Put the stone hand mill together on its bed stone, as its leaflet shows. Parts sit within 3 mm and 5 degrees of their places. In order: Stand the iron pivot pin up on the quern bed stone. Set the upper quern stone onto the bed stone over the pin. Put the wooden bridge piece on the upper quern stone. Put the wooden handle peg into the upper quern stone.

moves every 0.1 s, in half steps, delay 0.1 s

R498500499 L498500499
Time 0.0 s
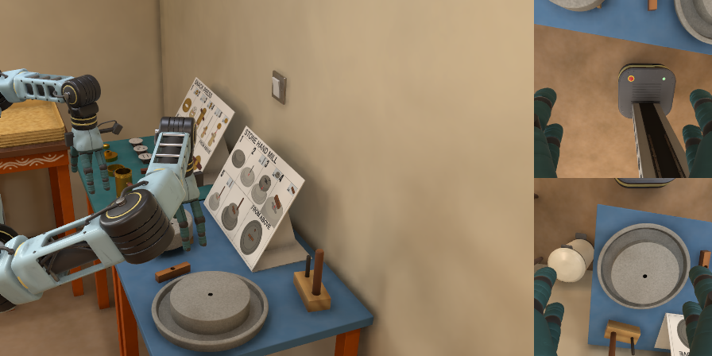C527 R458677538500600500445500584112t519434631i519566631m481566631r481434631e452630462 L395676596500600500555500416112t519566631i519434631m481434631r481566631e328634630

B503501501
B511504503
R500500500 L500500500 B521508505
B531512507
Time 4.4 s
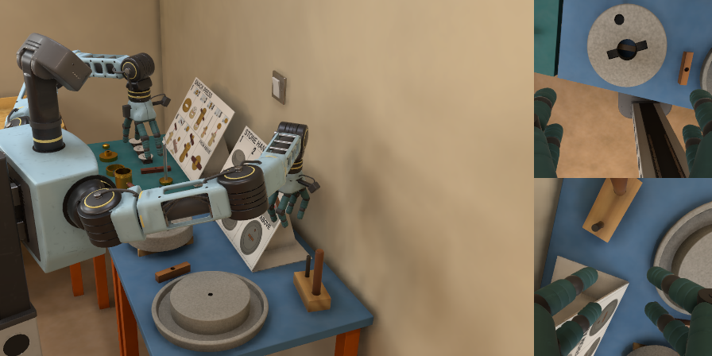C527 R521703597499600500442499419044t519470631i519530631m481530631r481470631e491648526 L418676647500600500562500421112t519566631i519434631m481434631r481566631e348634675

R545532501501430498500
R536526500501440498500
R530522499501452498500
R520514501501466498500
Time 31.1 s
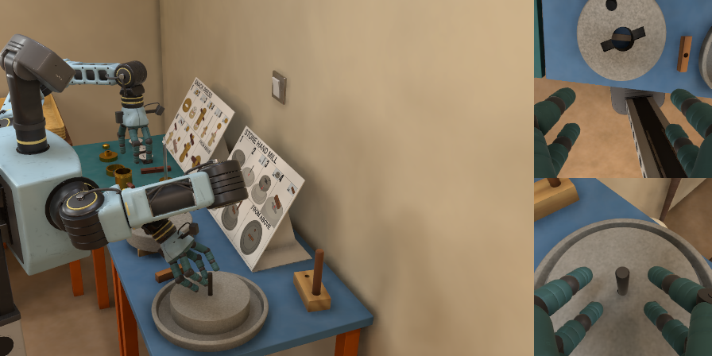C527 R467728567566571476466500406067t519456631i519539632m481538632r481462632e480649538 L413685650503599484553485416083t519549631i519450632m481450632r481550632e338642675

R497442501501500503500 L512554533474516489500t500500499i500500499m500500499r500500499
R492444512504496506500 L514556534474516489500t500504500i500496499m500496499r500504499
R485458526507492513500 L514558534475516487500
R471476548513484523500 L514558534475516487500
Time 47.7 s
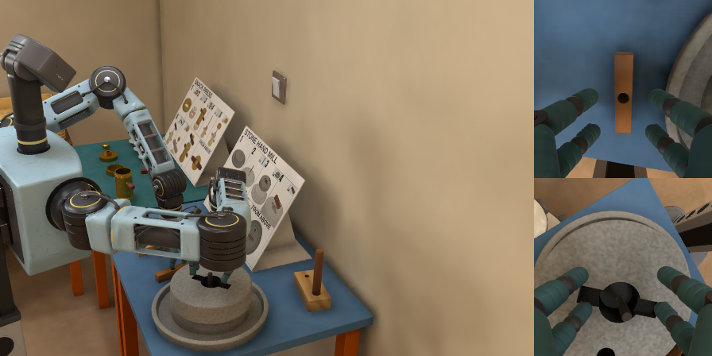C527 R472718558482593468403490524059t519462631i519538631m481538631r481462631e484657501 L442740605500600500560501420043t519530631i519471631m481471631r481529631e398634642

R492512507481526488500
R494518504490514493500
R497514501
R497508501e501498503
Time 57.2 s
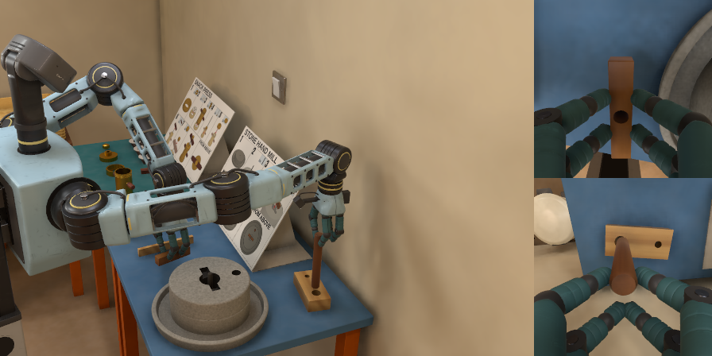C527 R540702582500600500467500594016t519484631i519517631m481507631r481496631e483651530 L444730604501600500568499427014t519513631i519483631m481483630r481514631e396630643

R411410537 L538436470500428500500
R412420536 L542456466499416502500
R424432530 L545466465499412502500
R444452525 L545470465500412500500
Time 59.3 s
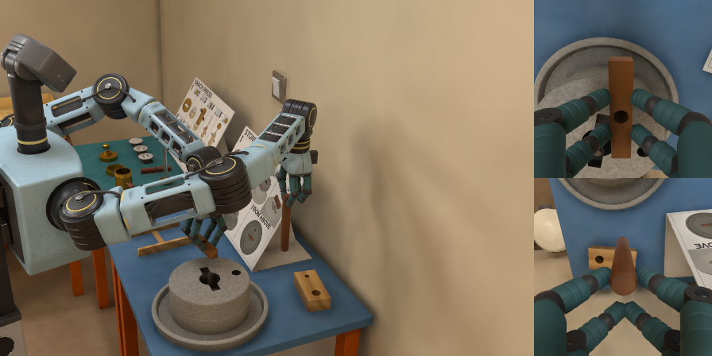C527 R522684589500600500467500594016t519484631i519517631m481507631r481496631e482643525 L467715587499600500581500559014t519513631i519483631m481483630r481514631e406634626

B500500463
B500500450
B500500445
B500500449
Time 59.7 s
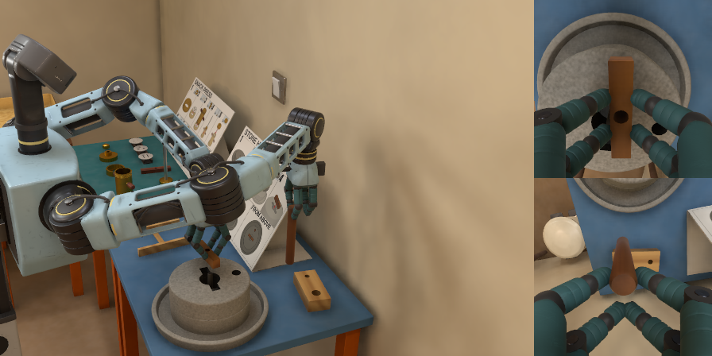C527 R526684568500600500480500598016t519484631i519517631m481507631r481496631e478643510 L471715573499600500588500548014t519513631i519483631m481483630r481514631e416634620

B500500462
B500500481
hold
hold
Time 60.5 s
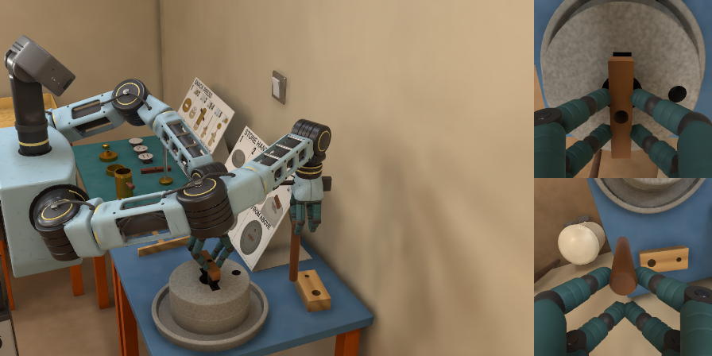C527 R527684557500600500487500599016t519484631i519517631m481507631r481496631e474643502 L472715566499600500591500541014t519514631i519483631m481483630r481514631e420634616

hold
hold
L497500501
L499502502500502500500
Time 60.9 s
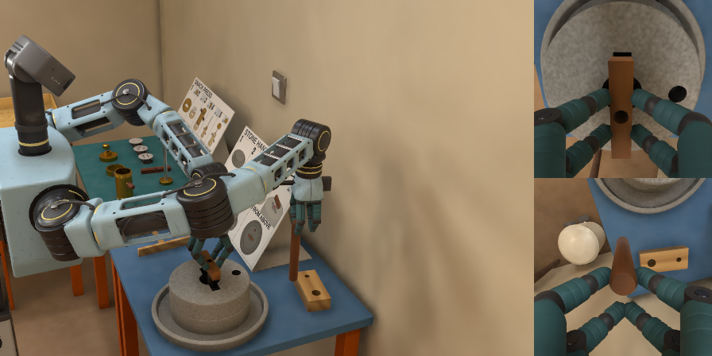C527 R526684557500600500487500599016t519484631i519517631m481507631r481496631e474643502 L472715566499600500591500541014t519514631i519483631m481483630r481514631e420634616

L499506502499502502500
L499510502
L497512501499500502500
L497512501501500503500
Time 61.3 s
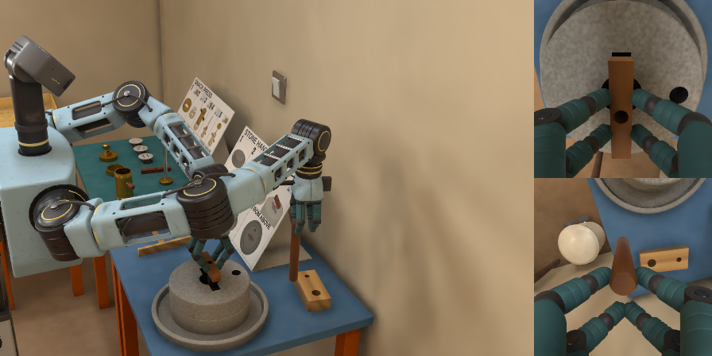C527 R526684557500600500487500599016t519484631i519517631m481507631r481496631e474643502 L472717566498600500591502540014t519514631i519483631m481483630r481514631e421636616

L497510501
L497510501500500504500e508526502
L497512501499500506500e511534505
L496514503499500506500
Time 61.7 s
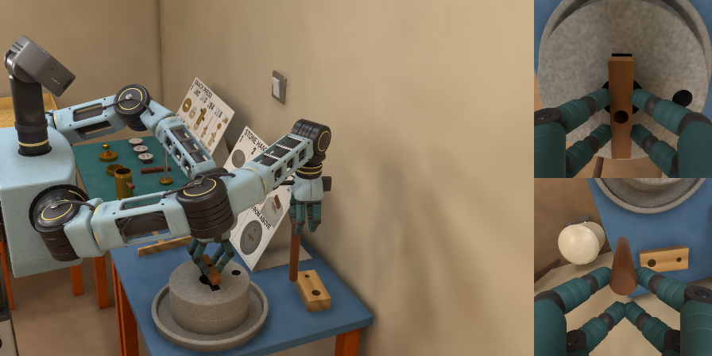C527 R526684557500600500487500599016t519484631i519517631m481507631r481496631e474643502 L472719566496600500591504540014t519514631i519483631m481483630r481514631e422639616

L496514503499500506500
L496512503498500504500
L497510501
L497508501
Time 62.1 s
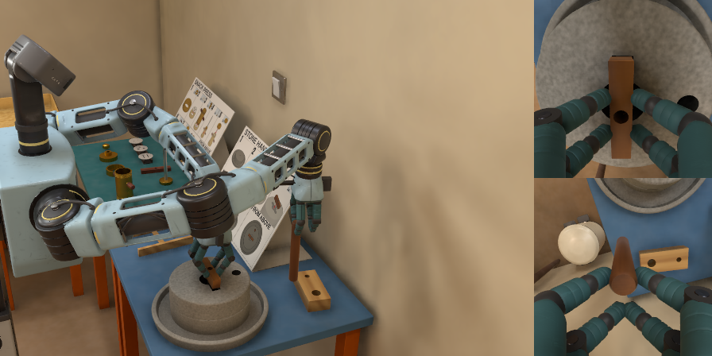C527 R527684557500600500487500599016t519484631i519517631m481507631r481496631e474642502 L472721566493600499591507540014t519514631i519483631m481483630r481514631e423642617

L498506499
L498502499498500499500
L497502501496500498500
L496500503495500497500
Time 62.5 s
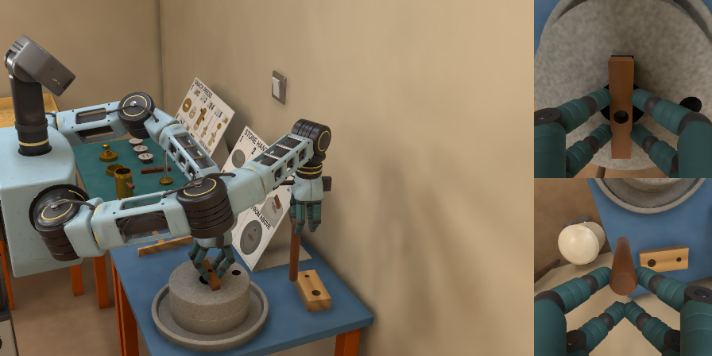C527 R526684557500600500487500599016t519484631i519517631m481507631r481496631e474642502 L472722566493600498591507540014t519514631i519483631m481483630r481514631e423643617

L498500504
hold
L499502502
L497504501502500496500
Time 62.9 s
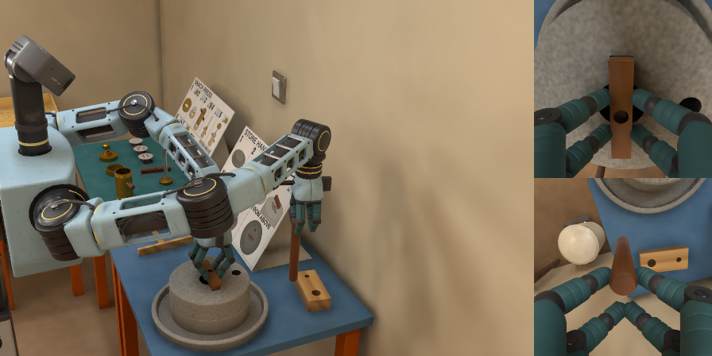C527 R526684557500600500487500599016t519484631i519517631m481507631r481496631e474642502 L472723566494600497591507540014t519514631i519483631m481483630r481514631e423643618

L493508501505500491500
L491510500505500487500
L493512501504500488500
L496508500
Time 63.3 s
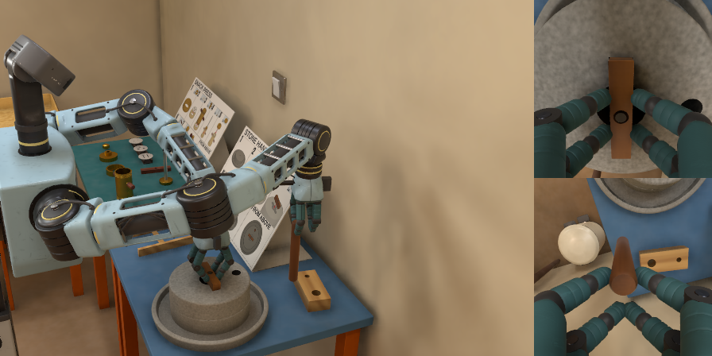C527 R526684557500600500487500599016t519484631i519517631m481507631r481496631e474642502 L472725566499600499592501540014t519514631i519483631m481483630r481514631e422641618

L496504500
hold
hold
hold
Lt500495498i500509497m500508497r500492497
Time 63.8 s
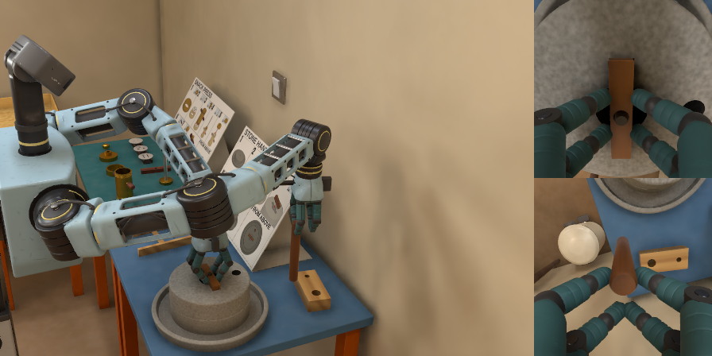C527 R526684557500600500487500599016t519484631i519517631m481507631r481496631e474642502 L472725566500600499592500540015t519514631i519483631m481483630r481514631e422641618

L497496501t500501500i500501500m500501500r500501500
R492498503500498500500 Lt500502500i500498500m500498500r500502500
R484500505500496500500 L497494501t500504500i500496500m500496500r500504500
R477500510500494500500 L496486503t500511500i500489500m500489500r500511500
R469500513500492500500 L496472503t500518500i500483500m500483501r500517500
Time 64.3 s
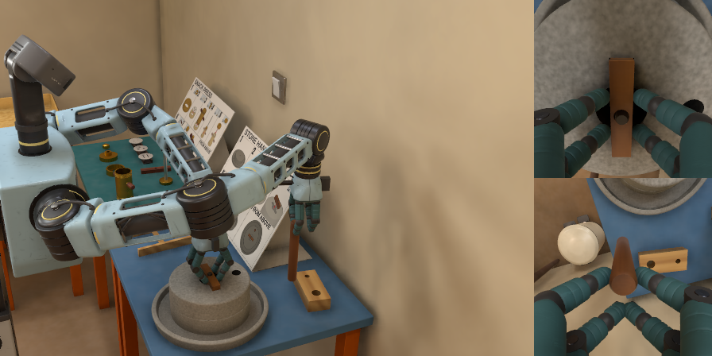C527 R525684558500600500485500599016t519484631i519517631m481507631r481496631e474642501 L472724566500600499592500540025t519519631i519478631m481478630r481519631e422640618

R461500518500490500500 L495452504t500514500i500488500m500489501
R452502523500488500500i500482493 L493436510i500494500m500494500r500509500
R443502527500484500500 L484440532
R435504530500482500500 L472450560502500501500r500501500
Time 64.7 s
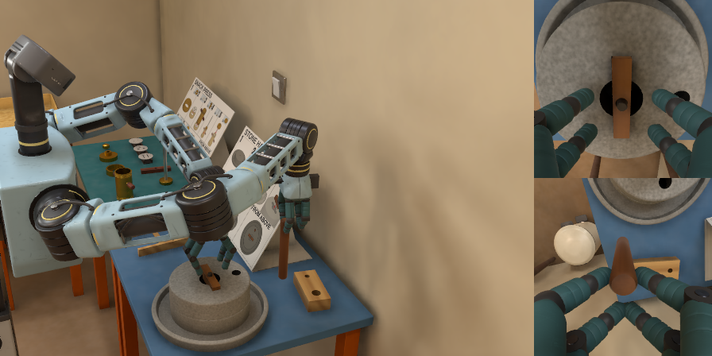C527 R518685561501600500478500597016t519484631i519516631m481507631r481496631e474642499 L471715568501600499592500540050t519533631i519467631m481468631r481533631e420635621

R431504534500480500500 L456460594
R428504535499478502500 L446462618
R431504534501480503500 L441464627
R435504530501482503500 L440466625
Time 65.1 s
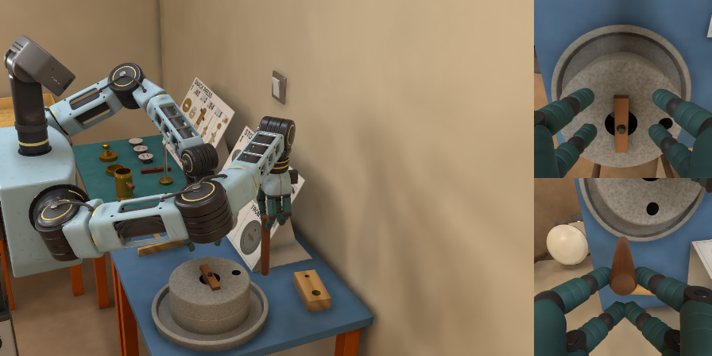C527 R507686566501600500467501594016t519484631i519516631m481507631r481496631e474642498 L464709583501600500592499540050t519533631i519467631m481467631r481533631e415629633

R443504527502484501500 L447470608
R450504524500484500500 L457476588503500504500
R456506520500486500500 L471484561
R463508515499490502500 L481490542
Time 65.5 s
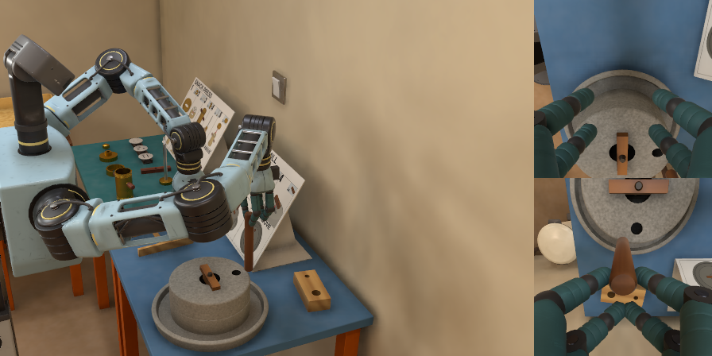C527 R497687572501600500457500590016t519484631i519516631m481507631r481496631e474643499 L455704602501600500592499540050t519533631i519467631m481467631r481533631e401624651

R472510510499492502500 L489494521
R481510506
R488512505
R492512503
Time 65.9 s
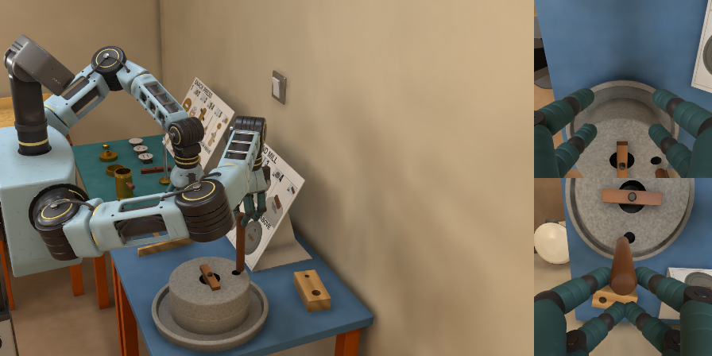C527 R493689573500600500454501589016t519484631i519516631m481507631r481496631e474643500 L454703605500600500591500540050t519533631i519467631m481467631r481533631e399624652

hold
hold
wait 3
R498498499
R501500498 L498500499
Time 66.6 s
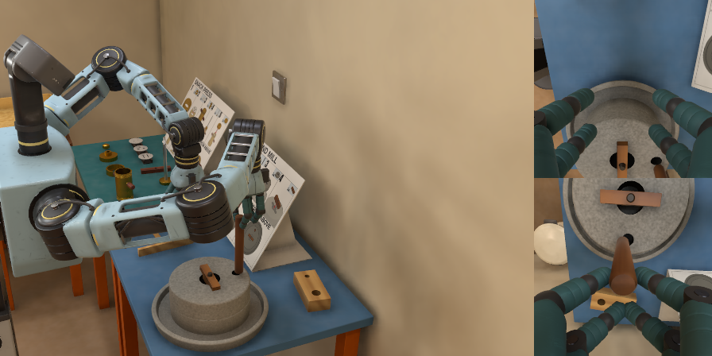C527 R493690573500600500454500589016t519484631i519516631m481507631r481496631e474644500 L454703605500600501592500540050t519533631i519467631m481467631r481533631e400624652

hold
hold
R498498499
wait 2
R495498502
R491500504
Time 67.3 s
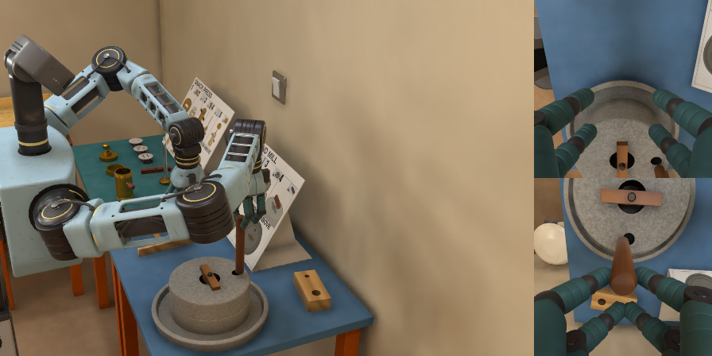C527 R494690573500600500454500589016t519484631i519516631m481507631r481496631e474644500 L454703605500600501592500540050t519533631i519467631m481467631r481533631e400624652

R487502507502500501500
R486502509
R487502507
R491502504
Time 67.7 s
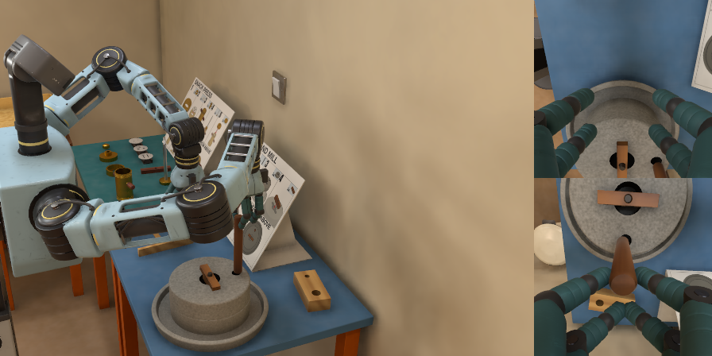C527 R492691574500600500454500589016t519484631i519516631m481507631r481496631e475644500 L454703605500600501592500540050t519533631i519467631m481467631r481533631e400624652

R495504502
R497506501
R498506499
R498504499
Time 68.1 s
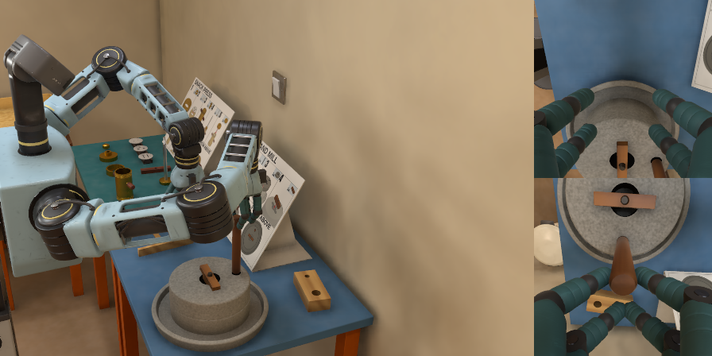C527 R491692575500600500454500589016t519484631i519516631m481507631r481496631e475644500 L454703605500600501592500540050t519533631i519467631m481467631r481533631e400624652

R498504499
R497504501
R497506501
R497506501
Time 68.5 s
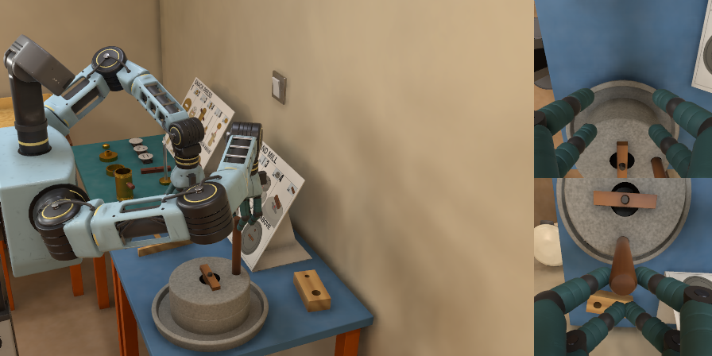C527 R491693575500600500454499589016t519484631i519516631m481507631r481496631e475645500 L454703605500600501592500540050t519533631i519467631m481467631r481533631e400624652

R498508499
R496508498
R496510498
R498512499
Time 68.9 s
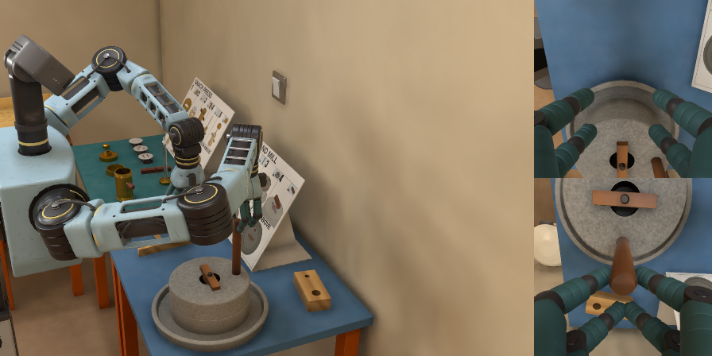C527 R491694575499600500454499589016t519484631i519516631m481507631r481496631e475645500 L454703605500600501592500540050t519533631i519467631m481467631r481533631e400624652

R498514499
R498514499
R497512501
R497512501
